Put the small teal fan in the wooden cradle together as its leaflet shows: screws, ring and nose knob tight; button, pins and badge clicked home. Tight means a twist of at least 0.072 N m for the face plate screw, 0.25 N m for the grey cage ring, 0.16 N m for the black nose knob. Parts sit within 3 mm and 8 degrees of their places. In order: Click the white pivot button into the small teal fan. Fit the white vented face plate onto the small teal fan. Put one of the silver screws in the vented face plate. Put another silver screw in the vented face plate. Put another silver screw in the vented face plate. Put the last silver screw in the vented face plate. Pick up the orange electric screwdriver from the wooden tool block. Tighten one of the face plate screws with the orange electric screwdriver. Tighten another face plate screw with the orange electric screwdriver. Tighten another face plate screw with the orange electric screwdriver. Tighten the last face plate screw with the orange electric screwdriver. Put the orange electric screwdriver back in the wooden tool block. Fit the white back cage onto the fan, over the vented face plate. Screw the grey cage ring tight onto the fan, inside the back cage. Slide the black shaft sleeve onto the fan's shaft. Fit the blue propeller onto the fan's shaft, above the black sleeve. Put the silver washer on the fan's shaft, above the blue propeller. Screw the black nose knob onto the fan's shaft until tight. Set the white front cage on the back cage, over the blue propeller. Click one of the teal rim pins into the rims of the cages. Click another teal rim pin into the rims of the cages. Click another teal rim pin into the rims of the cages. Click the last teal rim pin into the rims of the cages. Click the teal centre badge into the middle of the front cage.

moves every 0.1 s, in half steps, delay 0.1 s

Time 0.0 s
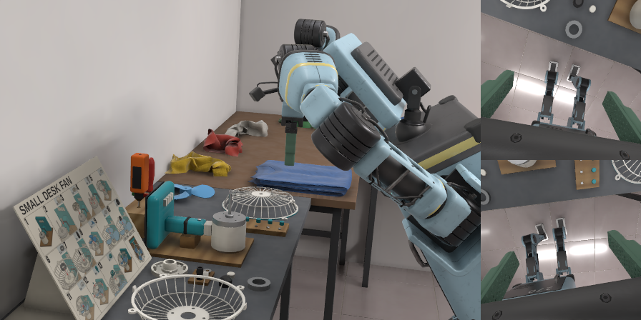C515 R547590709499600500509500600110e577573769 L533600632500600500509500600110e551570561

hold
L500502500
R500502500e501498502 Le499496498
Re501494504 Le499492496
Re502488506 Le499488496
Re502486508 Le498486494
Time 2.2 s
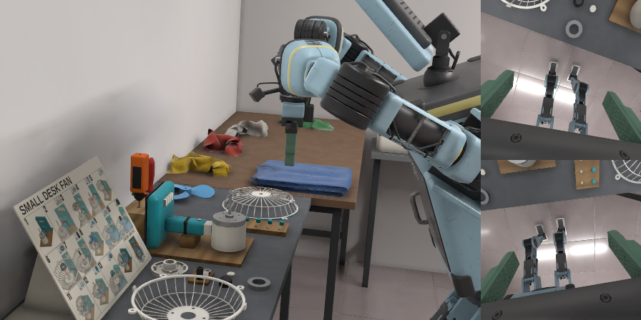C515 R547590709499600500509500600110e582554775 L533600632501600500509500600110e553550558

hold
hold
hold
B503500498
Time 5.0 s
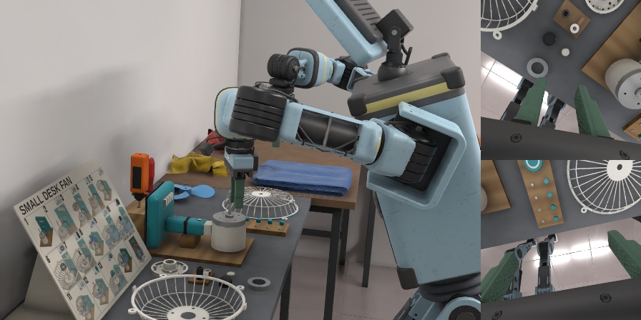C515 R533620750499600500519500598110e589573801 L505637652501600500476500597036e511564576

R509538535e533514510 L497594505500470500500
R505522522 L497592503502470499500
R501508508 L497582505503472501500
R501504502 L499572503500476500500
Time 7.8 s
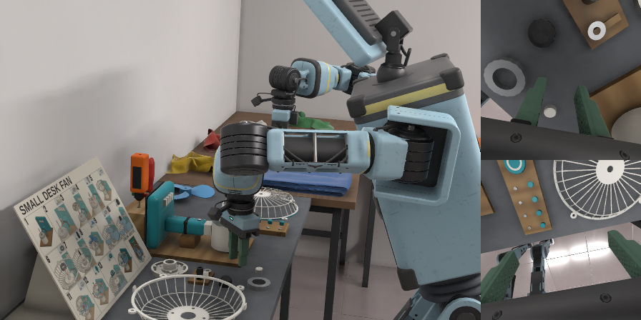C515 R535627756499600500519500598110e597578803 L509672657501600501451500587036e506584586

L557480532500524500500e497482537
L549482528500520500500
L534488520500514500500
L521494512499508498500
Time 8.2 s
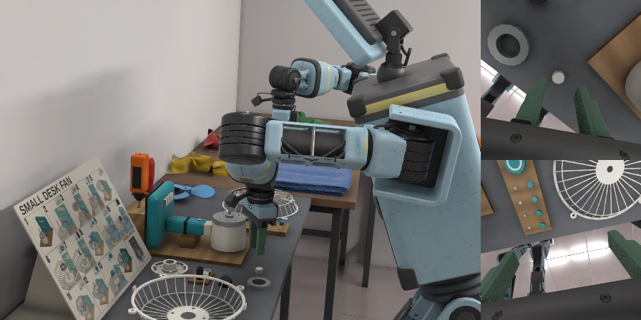C515 R535627756499600500519500598110e597578803 L520668663500600500466500594036e505581593

R500500500 L510496505
L503498501500502500500
L500500500
hold
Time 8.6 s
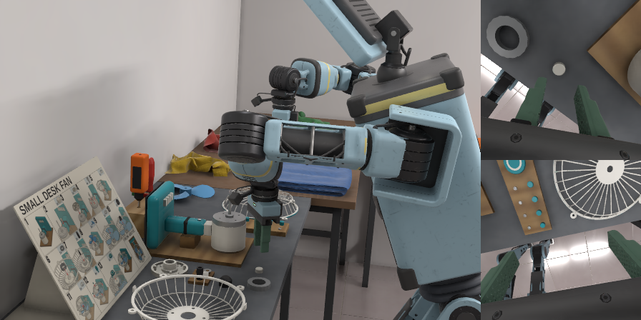C515 R535627757499600500519500598110e597578803 L522667664501600500469500595036e505580595

L500504500
L499518498
L499534496
L498546494
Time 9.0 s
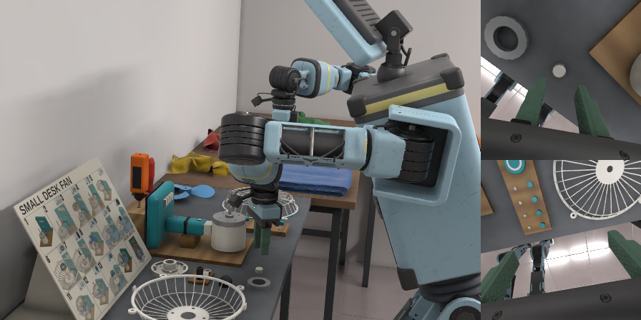C515 R535627757499600500519500598110e597578803 L522670664501600500469500595036e505581595

L498552494
L499548496
L500538500e501520508
L500522500e500508506
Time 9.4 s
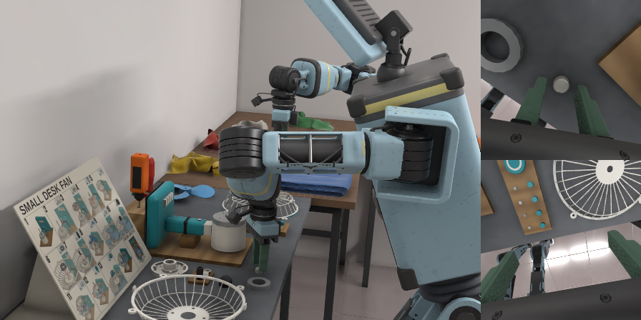C515 R535627756499600500519500598110e597578803 L522680663501600500469500595036e505589596

L500508500
hold
hold
L500498500500500500473
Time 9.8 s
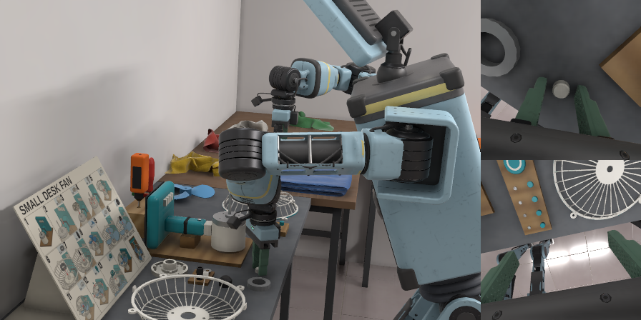C515 R535627757499600500519500598110e597578803 L522682663501600500469500595036e505590597

hold
L500500500
hold
L500498500
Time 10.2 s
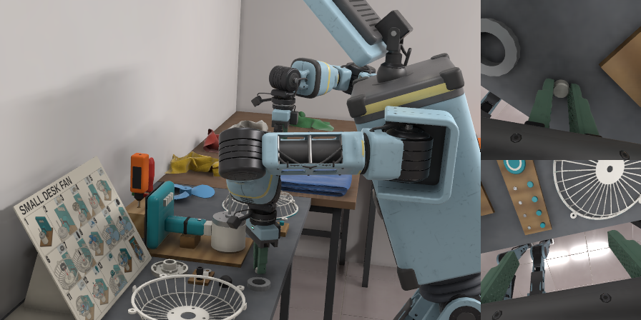C515 R535627757499600500519500598110e597578803 L522682663501600500469500595019e505590597

L500488500
L497472503
L487450511
L472434524
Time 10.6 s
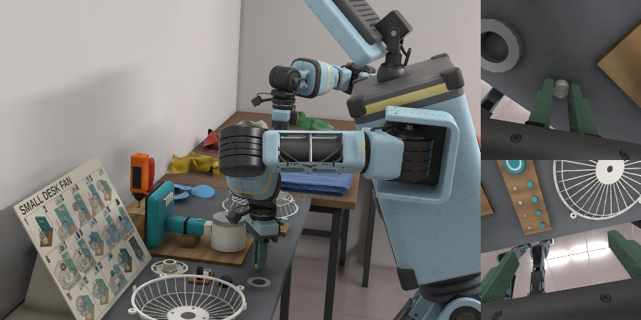C515 R535627756499600500519500598110e597578803 L521678663501600500469500595019e505588596

L457428535e501456516
L449430544
L445434550
L440440553
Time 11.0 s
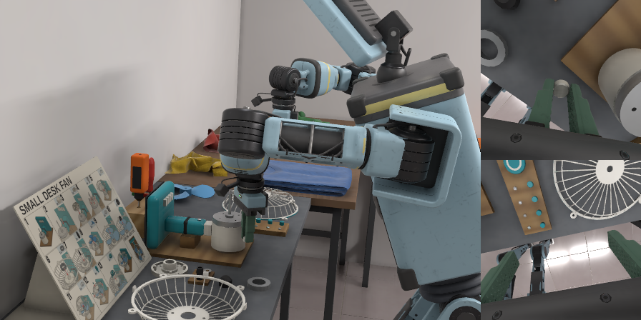C515 R535627757499600500519500598110e597578803 L512662672501600500469500595019e505579599

L433452558
L429464561
L426476562e508504565
L426484562e512506570
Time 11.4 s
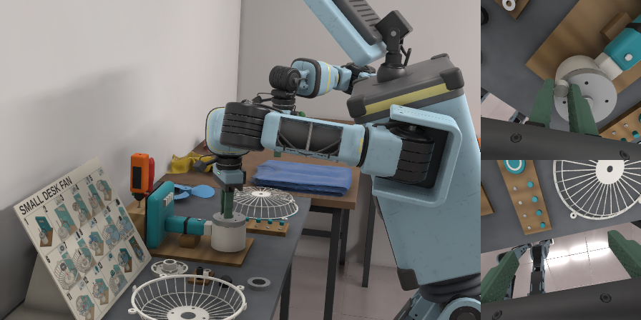C515 R535627756499600500519500598110e597578803 L497653684501600500469500595019e506578608

L433490558
L443496550
L457498537
L473502521
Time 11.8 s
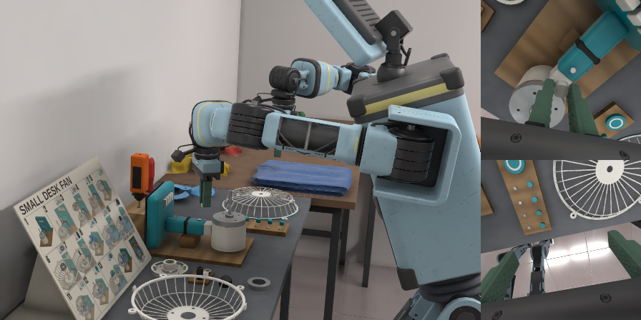C515 R535627757499600500519500598110e597578803 L484651696502600500469500595019e509581623

L486504509
hold
hold
hold
L500528500
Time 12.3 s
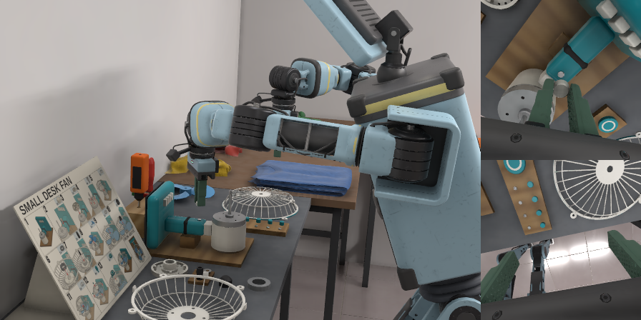C515 R535627756499600500519500598110e597578803 L481651698501600501469500595019e511583628

L501554502
L503554501
L501536502
L500526500
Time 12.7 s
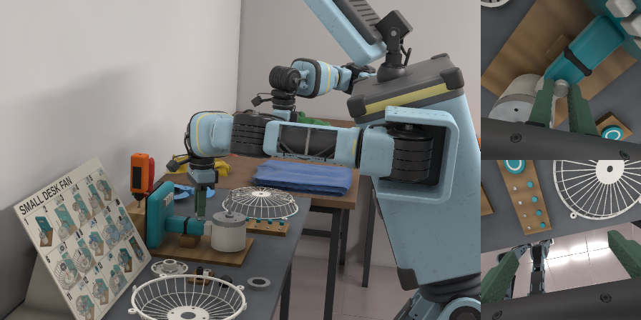C515 R535627757499600500519500598110e597578803 L481659699501600501469500595019e511588629

L500520500
L500516500
L500514500
L500506500
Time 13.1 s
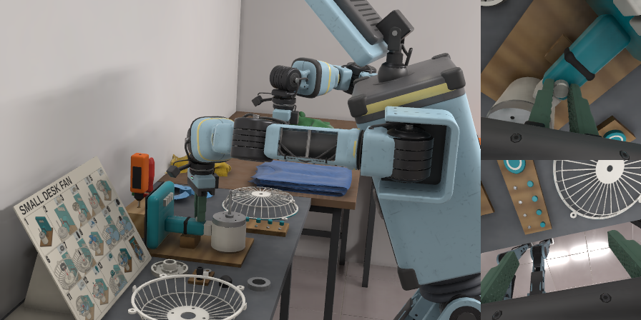C515 R535627756499600500519500598110e597578803 L481662699500600501469499595019e511590629

L500500500e499492498
L500498500500498500500
hold
hold
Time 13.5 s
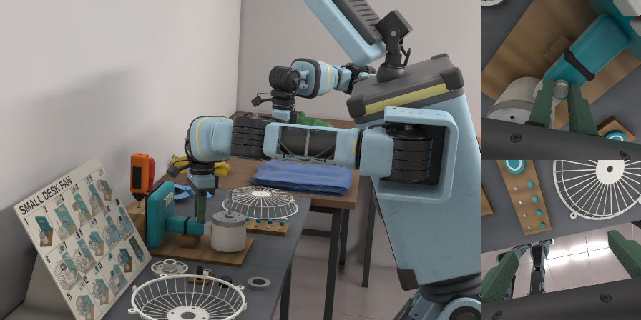C515 R535627757499600500519500598110e597578803 L481662699501600501468500595019e511589629

hold
L500498500500500500525
hold
hold
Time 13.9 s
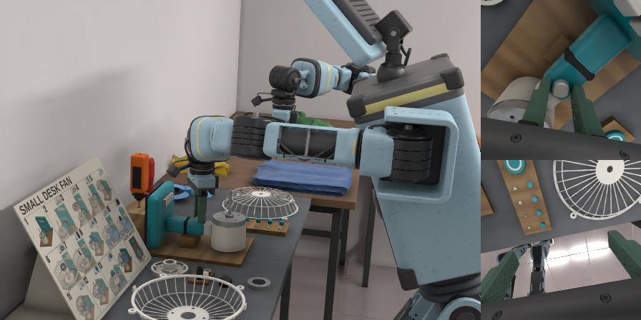C515 R535627757499600500519500598110e597578803 L481662699501600501468500595034e511589629

hold
L500490500
L500470500
L492460482500492500500
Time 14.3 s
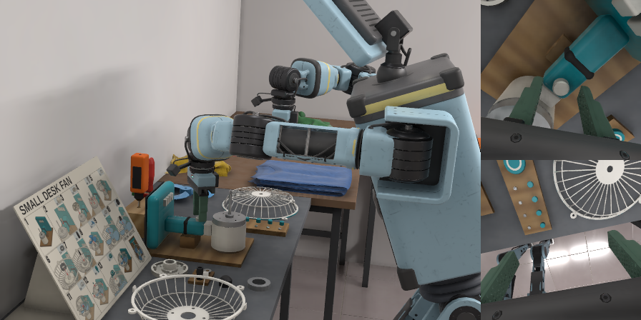C515 R535627757499600500519500598110e597578803 L481660699501600501468500595044e511588629

L481468449500478500500
L469484419500466500500e478476427
R499500498 L463502405500460500500e482482418
L462516403501458497500
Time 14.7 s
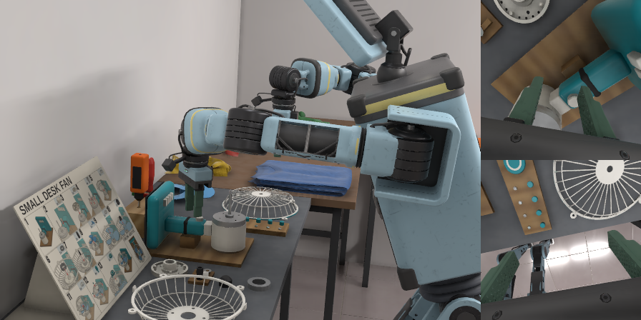C515 R535627756499600500519500598110e597578803 L476655686500600500451500587044e508583619

L465528404499458498500
L466532410500460500500
L470532421500466500500
L475526437500474500500e499506458
